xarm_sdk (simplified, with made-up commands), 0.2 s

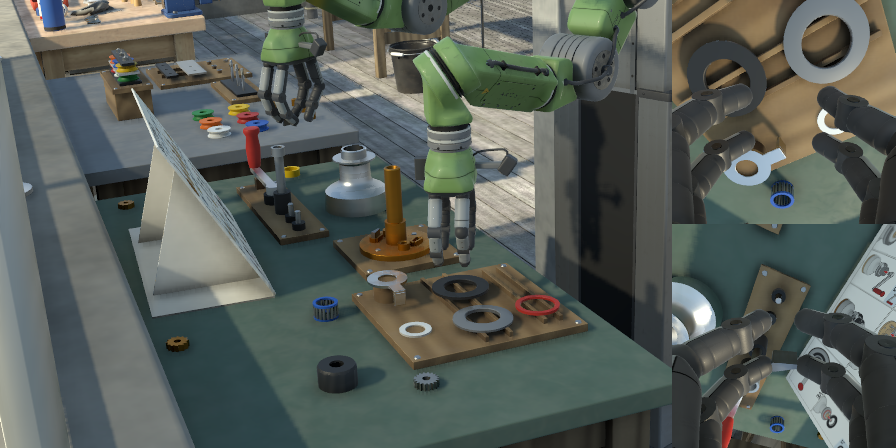R 535 -179 227, 1 -1 -100, 100 8 1, 15, tips 18 -15 147, 18 15 146, -18 16 147, -18 -16 147. L 581 252 110, 0 0 -100, 77 64 0, 42, tips 18 29 147, 18 -29 147, -18 -29 147, -18 29 147. Base. Camera 1571 1319 686, -56 -76 -34, -79 61 -7
right.set_servo_cartesian([535.3, -179.3, 227.2, 179.7, 0.4, 94.5])
right.set_gripper_position(98)
right.move_thumb(18.4, -15.5, 146.8)
right.move_index(18.4, 15.1, 146.5)
right.move_middle(-18.4, 16.3, 146.8)
right.move_ring(-18.4, -16.3, 147.0)
left.set_servo_cartesian([581.3, 251.6, 110.3, -179.8, 0.0, 129.7])
left.set_gripper_position(286)
left.move_thumb(18.4, 29.3, 146.6)
left.move_index(18.4, -29.1, 146.5)
left.move_middle(-18.4, -29.1, 146.5)
left.move_ring(-18.4, 29.4, 146.5)
base.move(0.0, 0.0, 0.0)

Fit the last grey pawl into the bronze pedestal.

right.set_servo_cartesian([518.4, -121.1, 227.5, 180.0, 0.0, 98.5])
right.set_gripper_position(100)
right.move_thumb(18.4, -16.2, 146.4)
right.move_index(18.4, 15.4, 146.2)
right.move_middle(-18.4, 10.4, 144.9)
right.move_ring(-18.4, -10.2, 145.0)
left.set_servo_cartesian([581.2, 251.9, 110.4, -179.9, 0.0, 129.7])
left.set_gripper_position(287)
left.move_thumb(18.4, 29.2, 146.8)
left.move_index(18.4, -29.5, 146.6)
left.move_middle(-18.4, -29.5, 146.6)
left.move_ring(-18.4, 29.7, 146.6)
base.move(0.1, 0.0, 0.0)
